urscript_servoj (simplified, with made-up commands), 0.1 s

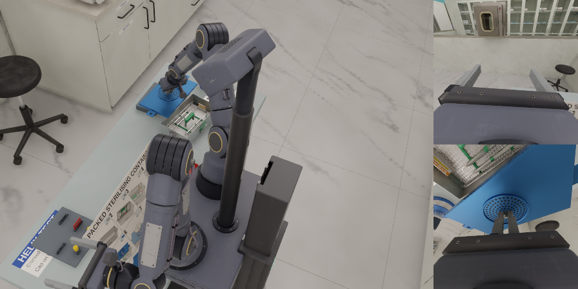R joints 29 32 -12 100 -32 11 22, 463 -521 127, 36 -24 -90, 56 83 0, 9. L joints 93 -22 -8 144 87 89 32, 249 414 419, 99 15 -7, 15 -98 -10, 110. Torso joints 571. Base. Camera -220 701 1421, 22 -61 -76, -91 -40 6
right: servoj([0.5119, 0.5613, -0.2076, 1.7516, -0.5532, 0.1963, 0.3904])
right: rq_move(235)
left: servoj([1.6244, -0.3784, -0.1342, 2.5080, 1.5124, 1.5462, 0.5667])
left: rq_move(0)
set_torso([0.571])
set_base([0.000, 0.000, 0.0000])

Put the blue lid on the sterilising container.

right: servoj([0.4382, 0.4461, -0.3302, 1.9375, -0.5769, 0.1188, 0.4342])
right: rq_move(255)
left: servoj([1.6237, -0.3779, -0.1330, 2.5077, 1.5129, 1.5451, 0.5667])
set_base([0.000, 0.000, -0.0001])
